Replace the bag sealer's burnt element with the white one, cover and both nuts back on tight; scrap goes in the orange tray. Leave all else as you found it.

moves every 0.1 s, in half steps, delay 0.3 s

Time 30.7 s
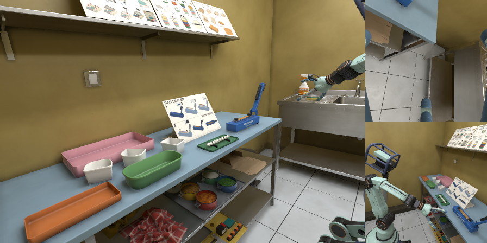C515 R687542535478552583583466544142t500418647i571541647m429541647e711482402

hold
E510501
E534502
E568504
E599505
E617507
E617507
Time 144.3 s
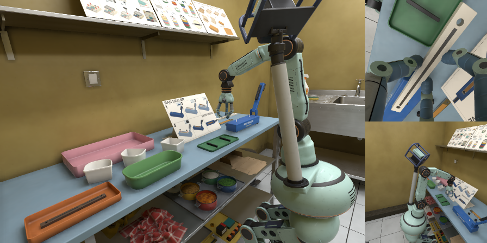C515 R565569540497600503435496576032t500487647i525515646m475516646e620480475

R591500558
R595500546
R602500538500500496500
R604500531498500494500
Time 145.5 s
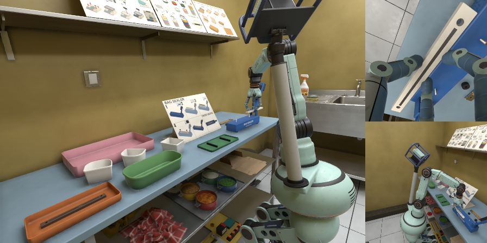C515 R618568566499600500435499576032t500487647i525515646m475516646e616482483

R500500500
R500500502
R494500508
R483502519
R468502536
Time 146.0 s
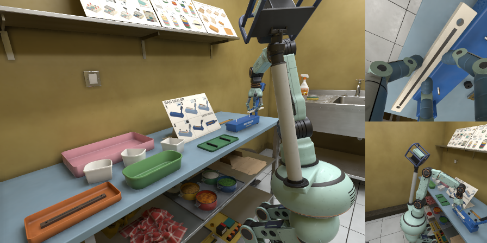C515 R619569566500600500435500576032t500487647i525515646m475516646e616482483

R455504553
R442510564
R438520568500502500500
R455540549
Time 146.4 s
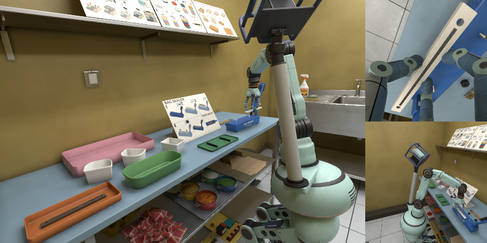C515 R615569570500600500435500576032t500487647i525515646m475516646e616483488

R476556527
R493548510
R498530500
R500516498
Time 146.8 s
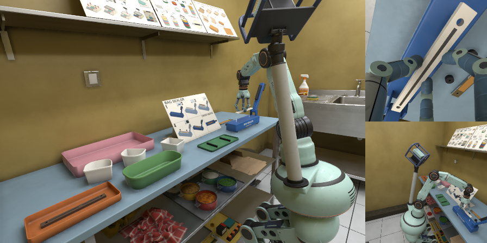C515 R604574583501600499436501577032t500487646i525515646m475516646e613487501

hold
hold
hold
R500506500
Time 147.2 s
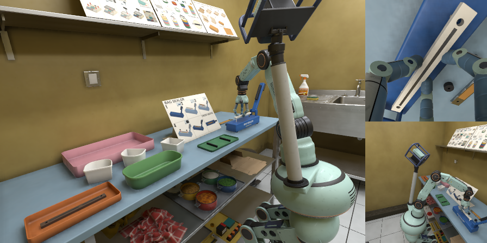C515 R603581584500600500436500577032t500487646i525515646m475516646e613489504

R500512500
R500516500
R500518500
R500516500
R500514500
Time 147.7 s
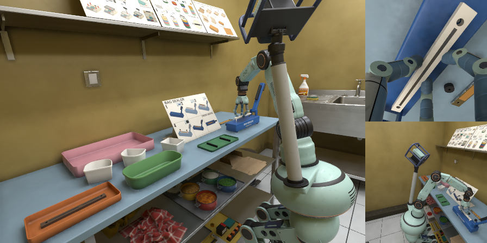C515 R603583585500600500436500577032t500487646i525515646m475516646e613489505

R500508500
hold
hold
Rt500474501i513507500m491504494
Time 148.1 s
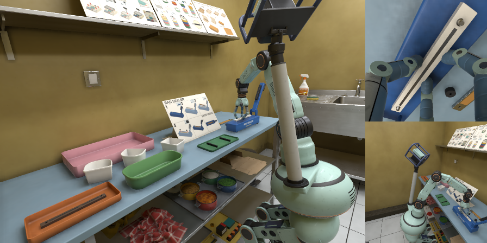C515 R603586585500600500436500577032t500487646i525515646m475516646e612490506

Rt500469500
Rm492504495
Rm499501495
Rt500509497i487492496m511494497
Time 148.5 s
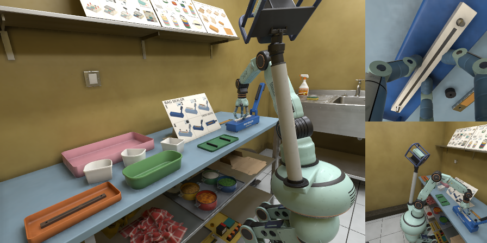C515 R603587585500600500436500577035t500484646i526515646m474515645e612490506

Rt500524492i471483488m523487491
R500490500t500502494i499499494m499501498
R498478500t500494496i507504496m492505500
R496458508t500492496i516507503
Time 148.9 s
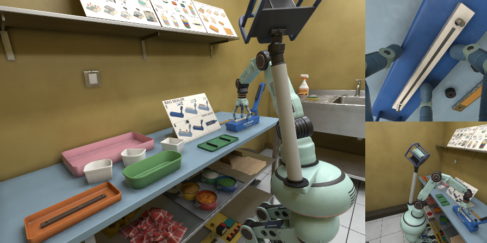C515 R603587585500600500436500577061t500459646i535520646m470517638e612490506

R489444521t500498497i504502497m494503501
R475458549
R459480574t500500499
R452502587498498500500i500500499
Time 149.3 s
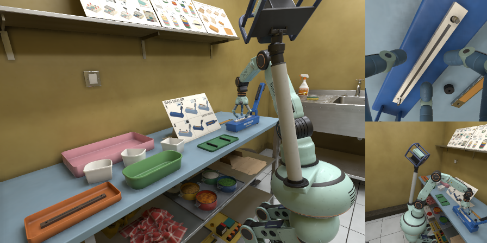C515 R602582585500600500436500577053t500464640i530518640m472517637e613489505

R450514587
R453518585
R453520585
R453528585
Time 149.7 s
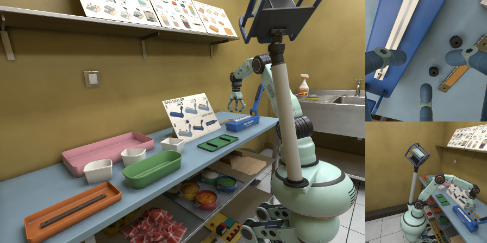C515 R595576599501600499435501576055t500465637i530518637m470518637e610496517

R455538581502500502500
R466552562
R477558541
R489548519
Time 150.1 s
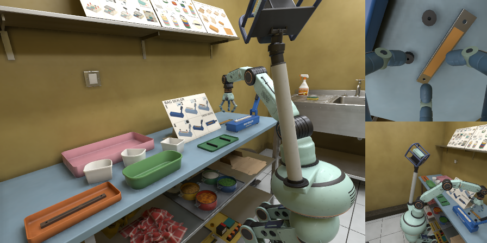C515 R584580618501600499435501576055t500465637i531518637m469518637e605513535

R496530508
R500514502
hold
hold
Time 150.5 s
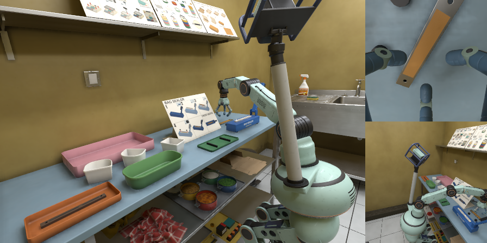C515 R579591627500600499435501576055t500465637i531518637m469518637e602528544

hold
R500510500500498500500
R498524500500496500500
R498540500500494500500
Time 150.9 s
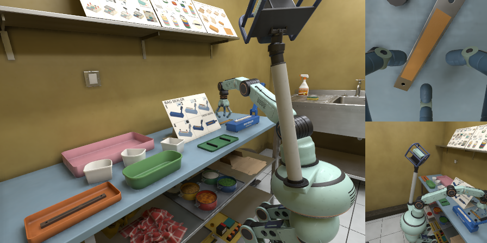C515 R579592628500600500435500576055t500465637i531518637m469518637e602528545

R498548500500494500500
R498542502
R498532500
R500522500
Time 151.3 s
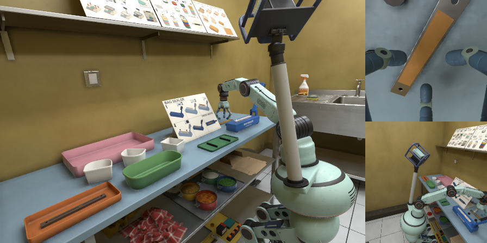C515 R579597627500600499433500574055t500465637i531518637m469518637e602529545

R500518500
hold
hold
Rt500502499i496497496m504497496
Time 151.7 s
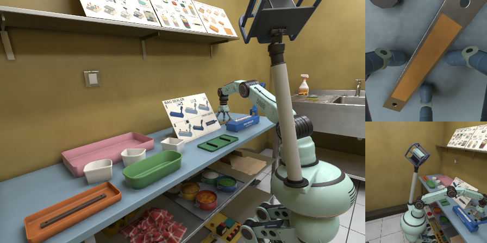C515 R578604628500600500432500573055t500465637i531518637m470518637e602530545

Rt500504496
Rt500504497i496497497m504497497
Rt500503499i496498499m504498499
Rt500500502i495498500m504498500
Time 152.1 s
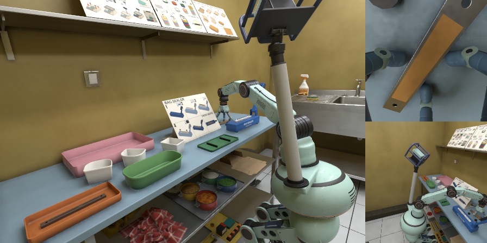C515 R579605627500600500432501573051t500466635i529517635m471516634e601530545

R500504500t500497503i496498500m504498500
Ri496497500m499500500
Ri496497500m498501500
Ri496497500
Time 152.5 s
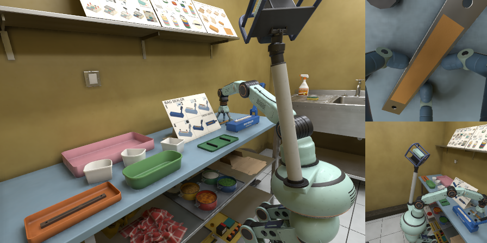C515 R579605628500600500432500573043t500468633i524515633m476514632e601530546

Ri495497499
Ri495496499
hold
Rt500502499i499498498m502499499
Rt500504498i496496497m505497498
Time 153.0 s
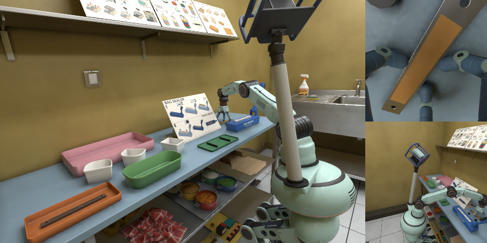C515 R578605628500600500432500573041t500468633i520513633m474515633e601531546

R500504500t500505498m506496497
R500498500
R500490502i496495498m502498499
R500480502
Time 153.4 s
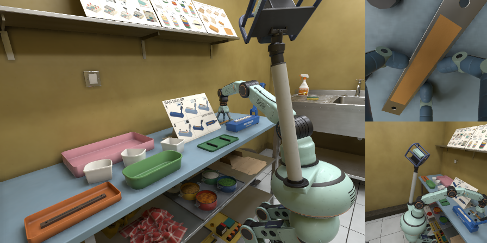C515 R579606628500600499432501573038t500468632i518512632m477514631e601531546

R500470498
R504452492
R511434483
R524430461500502500500t500505498i498494498
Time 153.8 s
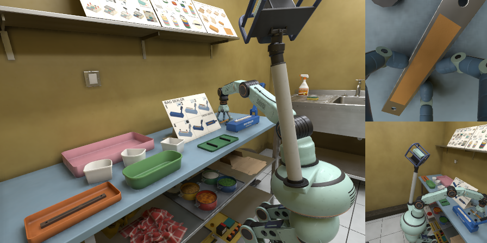C515 R578603628500600500432500573036t500468633i517512632m479513631e602530545

R538434442
R549442427500502500500
R553450421
R553456419498502498500
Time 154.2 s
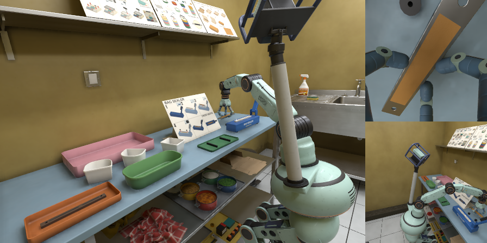C515 R582590622500600500433500574036t500468633i517512632m479513631e603521540

R551458421498502498500
R551462419498502500500i498494497m500498500
R551472421498502500500
R540506442
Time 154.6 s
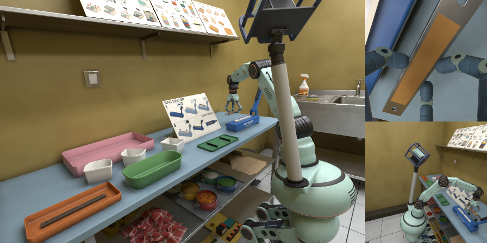C515 R594579604500600501434499575036t500468633i517512633m479513631e609501523

R524540465498502498500
R509546487
R502532496
hold
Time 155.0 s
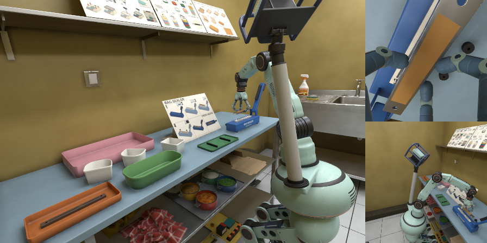C515 R603577590499600500435499576036t500468633i517512632m479513631e613491508

R500504500
Ri499494498m499497500
hold
hold
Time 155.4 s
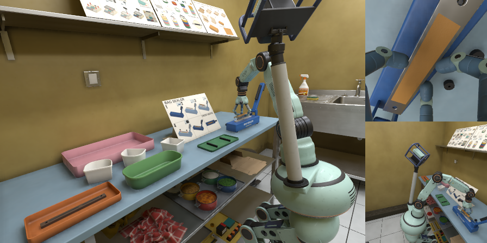C515 R604583589500600500435500576036t500468633i517512632m479513631e613491509

R500500500500502500500
R500500500500504500500
R500502500500506500500
R500502500500506500500
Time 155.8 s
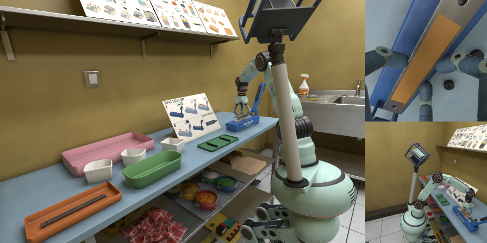C515 R604583589500600500435500576036t500468633i517511632m478512632e613491509

hold
hold
R498504500
R498508500500498500500
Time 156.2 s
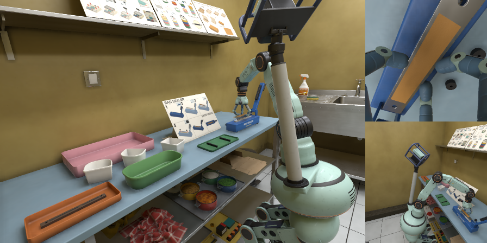C515 R604584589500600500438500579036t500468633i517511632m478512632e613491509

R500512500
R500514500
R500516500
R500516500
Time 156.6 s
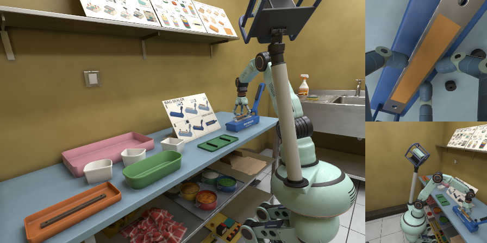C515 R604585589500600500438500578036t500468633i517511632m478512632e613491509

R500514500
R500510500
R500506500
hold
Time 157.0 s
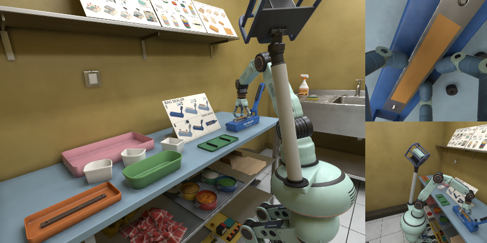C515 R604588589500600500437500578036t500468633i517511632m478512632e612492510

hold
Rt500504498i499496498
Rt500501500i500499500m500499500
Rt500499501i501501500m499501500
Rt500497504i503502500m497502500
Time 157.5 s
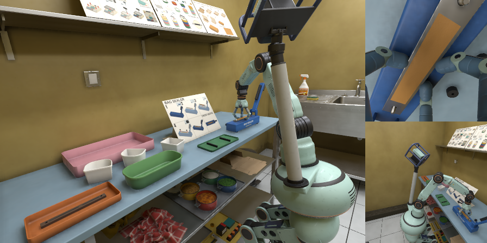C515 R604590589500600500437500578036t500468633i517511632m478512632e612492511

Rt500494507i505502500m495503501
Rt500493507i513506504m492504505
R500494500500498500500t500492506
R500488500t500495502i508504503
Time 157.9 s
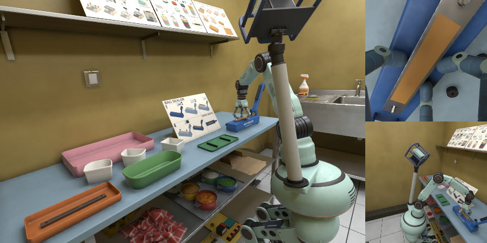C515 R604589589500600500437500578041t500465636i519513632m476514632e612492511

R500474498i503501501
R500462498
R500468500t500505495
R500480502500502500500t500504497
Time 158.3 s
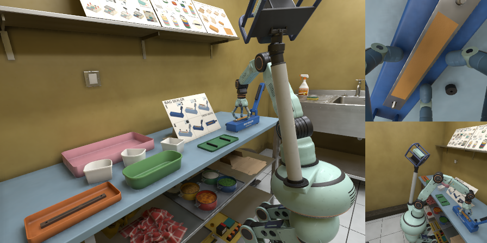C515 R604587589500600500437500577058t500460641i530518636m470517636e612492510

R500490500
hold
hold
hold
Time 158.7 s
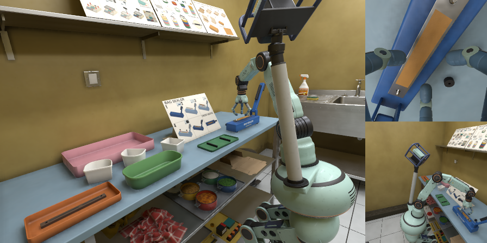C515 R604581589500600500437500578055t500464637i531518636m469517637e613491508

hold
Rt500494504i505503504m495503504
Rt500482509i518510510m482511510
Rt500464510i531518511m469518511
Rt500466506i530517506m470518506
Rt500474500i521512500m478513500
Ri511507498m488507498
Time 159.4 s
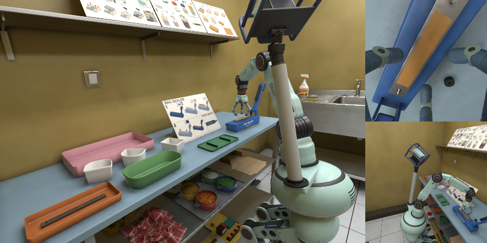C515 R604581589500600500437500578070t500457642i537522641m463521642e613490508

hold
hold
Rt500499500
Rt500505500i495496500m505497500
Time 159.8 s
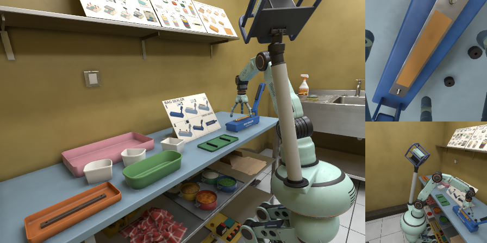C515 R604581589500600500437500578142t500420647i568539647m431540647e613490508

R500496502500496500500t500513500i489493500m511494500
R500490502500494500500i490494500m510494500
R500486506500490500500t500509500i490494500m509495500
R499482510500482500500t500506500i490494500m509494500
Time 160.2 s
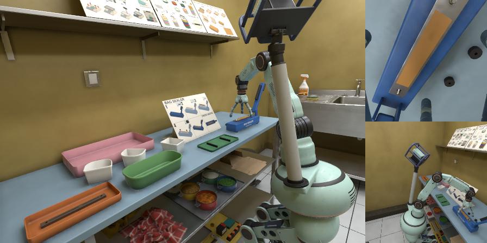C515 R604581589500600500437500578142t500419647i569540647m430540647e613490508

R497482520500476500500t500505500i490494500m510494500
R496486530500474500500t500505500i490494500m509494500
R496494540500472500500t500507500i490494500m510495500
R495498548500470500500t500508500i490494500m510495500
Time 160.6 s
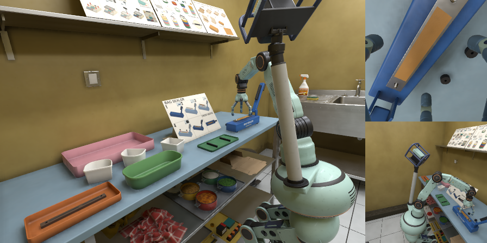C515 R603578590500600500431500572115t500433647i555532647m443533647e613491508

R493500548500472500500t500508500i490494500m510495500
R493502550500472500500t500508500i490494500m510494500
R493504550502470500500t500509500i489494500m510494500
R495504550502470502500t500509500i491495500m510494500
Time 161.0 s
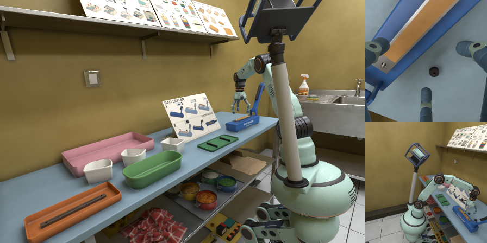C515 R602576598500600500417501556091t500442647i543525647m455526647e612494515

R495502548500472502500t500511500i495497500m505497500
R493504548500472500500t500512500i497498500m505497500
R493510544502470500500t500512500
R496516536502470500500t500507498i490494497m511493497
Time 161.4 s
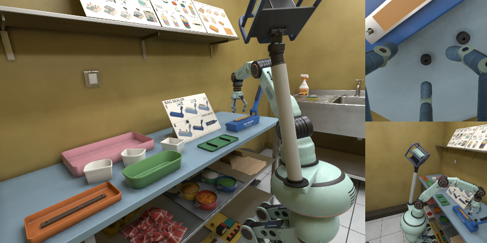C515 R601576609500600500407500536065t500452647i531518647m467519647e612501525

R496524526502472500500t500504500i499500500m501499500
R497532520502472500500
R499538512500472500500
R500544504500472500500m498501500
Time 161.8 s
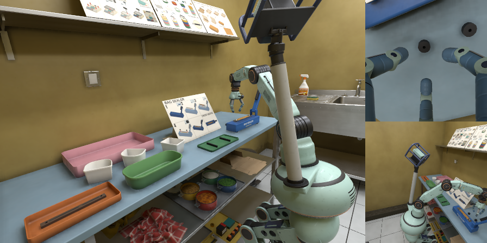C515 R600578618500600500401500515048t500466647i527515646m473516647e611510533

R500540500502476500500
R500532498500480500500
R500524500500486500500
R500514500500492500500
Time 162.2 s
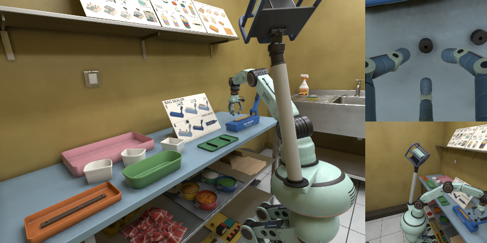C515 R599586621500600500400500494048t500468647i527516647m472516647e611513537

R500506500
hold
hold
hold
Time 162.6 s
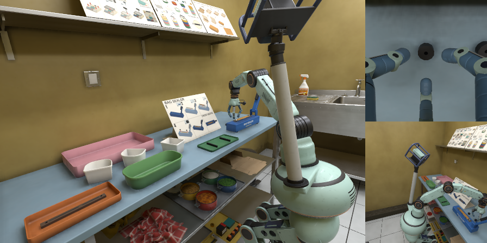C515 R599591621500600500402500482048t500468647i527516647m472516647e611514537

R500512498t500503499i497498499m503499499
R500524500t500508497i491495497m508495497
R500534500t500503499i497498499m503498499
R500536500t500506499i492495498m508495498
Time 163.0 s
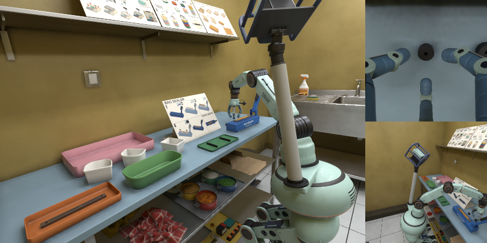C515 R599592621500600500402500482048t500468647i527516647m472516647e611514537

R498530500t500498502i504502502m498502502
R498522500m497502502
R500512500
hold
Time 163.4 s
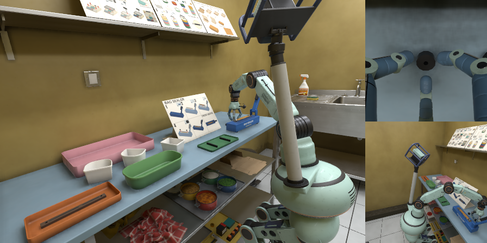C515 R599599621500600499402500482033t500474645i520512645m479512645e610516538

Rt500499500
hold
Rt500506500i495497500m504497500
R500502500t500506500
Rt500506500i495497500m504497500
Rt500506500i495497500m505498500
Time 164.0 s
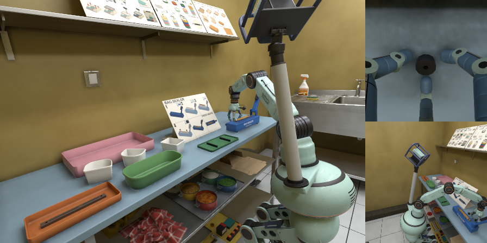C515 R599601621500600500402500482043t500471647i525515647m475515647e610516539

Ri495497500m505498500
Rt500503499i496498499m503498499
R502498502t500507497i491495496m509495496
R502490502t500508496i490494495m510494495
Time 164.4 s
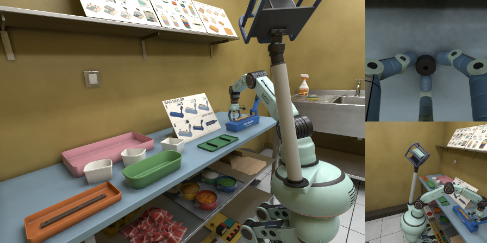C515 R599601621500600500402500482030t500478647i520511647m479512647e610516539

R502478498500494500500t500507497i492495496m508496496
R506458492502478500500
R517442485500462500500i491495496m508495497
R534432470500448500500t500507497m509495496
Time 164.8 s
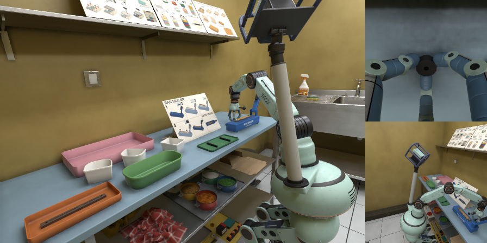C515 R599601622500600499402500482023t500481646i517510646m483510646e610516539

R549428459500440500500i490495495
R555426451500438500500
R557430451500438500500
R557428449500436500500i491495496
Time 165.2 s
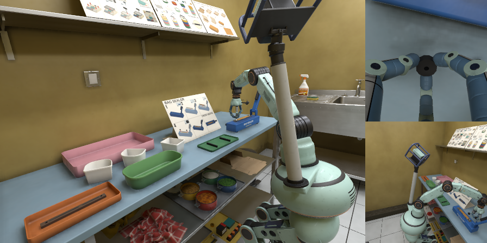C515 R603589618500600500410500457023t500482646i517510646m483510646e612510534

R553436451498438498500
R542468463498440498500
R528504476498448500500
R513522491500468500500
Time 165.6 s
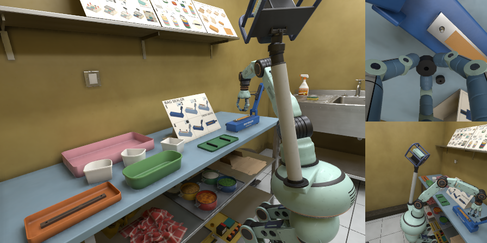C515 R616574607499600501439500421022t500482646i516510646m483510646e617498522

R504522498
R500514500
hold
hold
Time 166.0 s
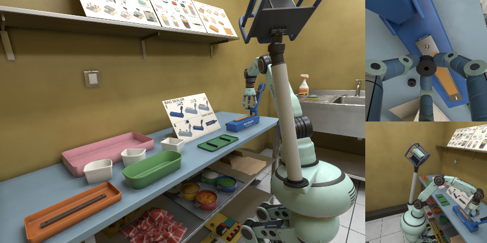C515 R622572601499600500471500404022t500482646i516510646m483510646e619494517

R500500500
R500502500
R500508500
R500516500
R500526500i492494496
